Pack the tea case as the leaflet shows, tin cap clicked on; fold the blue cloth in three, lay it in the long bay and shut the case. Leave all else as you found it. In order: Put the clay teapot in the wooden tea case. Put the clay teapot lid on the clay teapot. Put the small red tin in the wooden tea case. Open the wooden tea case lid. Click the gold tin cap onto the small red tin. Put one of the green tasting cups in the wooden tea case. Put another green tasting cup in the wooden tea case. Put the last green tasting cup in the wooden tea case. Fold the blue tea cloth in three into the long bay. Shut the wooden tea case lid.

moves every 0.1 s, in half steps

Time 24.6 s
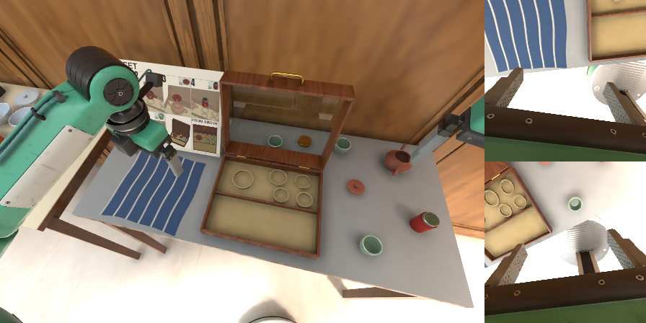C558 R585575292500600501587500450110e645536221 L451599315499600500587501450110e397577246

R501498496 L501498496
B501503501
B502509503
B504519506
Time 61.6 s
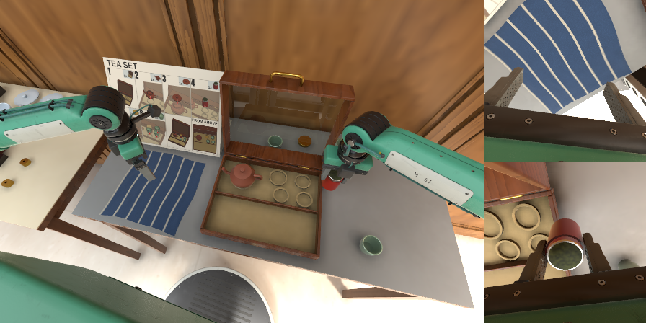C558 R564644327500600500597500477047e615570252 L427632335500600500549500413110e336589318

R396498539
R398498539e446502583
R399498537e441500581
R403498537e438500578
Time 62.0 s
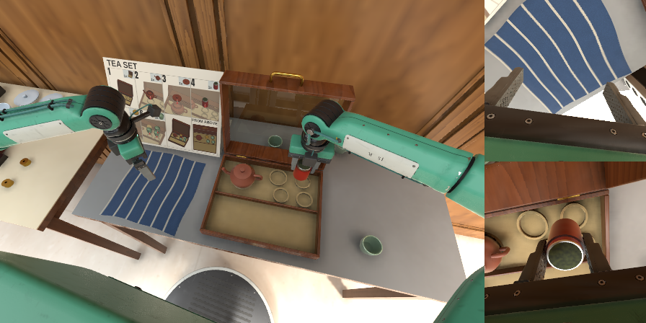C558 R543644336500600500597500477047e605571269 L427632335500600500549500413110e336588318

R418498529e445508562
R442496521e460504543
R469498511
R489496502
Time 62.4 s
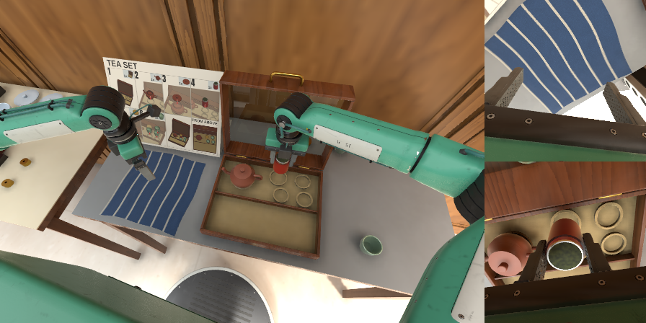C558 R529644342500600500597500477047e596571279 L427633335500600500549500413110e336588318

hold
R501498498
hold
R501502496
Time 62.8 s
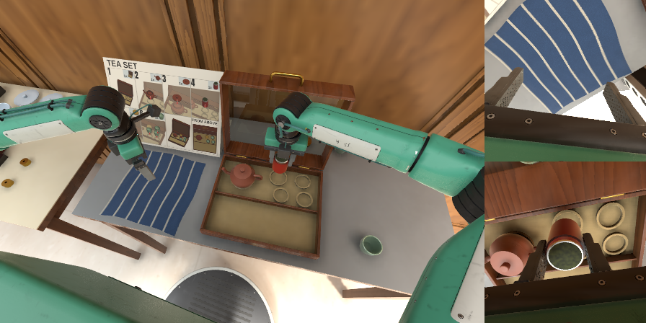C558 R529644342500600500597500477047e596571279 L427632335500600500549500413110e336588318

R503510492
R501522490
R500536487
R501544485
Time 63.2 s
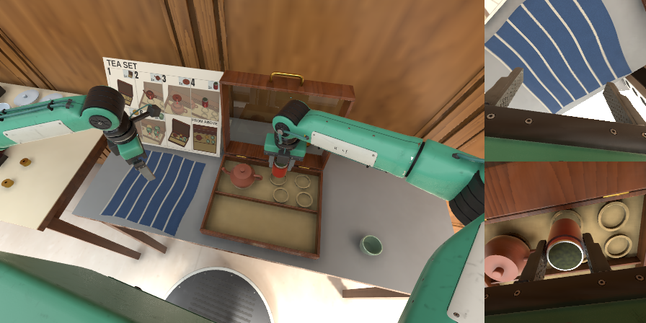C558 R529650340500600500597500477047e596573279 L427632335500600500549500413110e336588318

R501544490
R500538494
R501528496
R501518496
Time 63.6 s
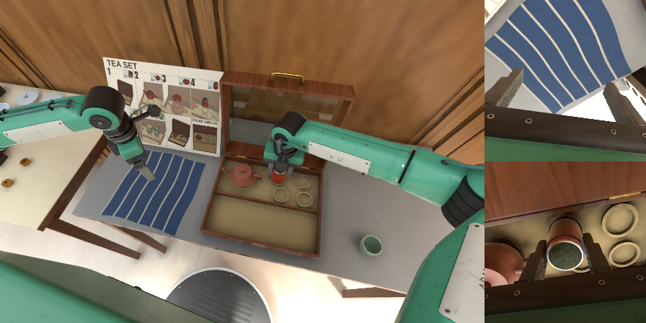C558 R529658339500600500597500477047e596578279 L427632335500600500549500413110e336588318

R501512498
R501506498500500500510
R501500498500500500507
hold
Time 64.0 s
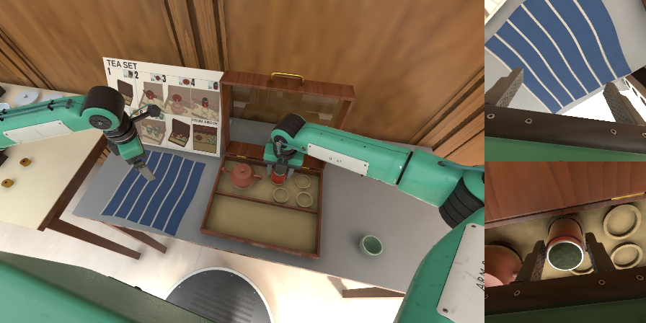C558 R529659339500600500597500477054e596579279 L427632335500600500549500413110e336588318

R501498498
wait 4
R503498497
hold
hold
hold
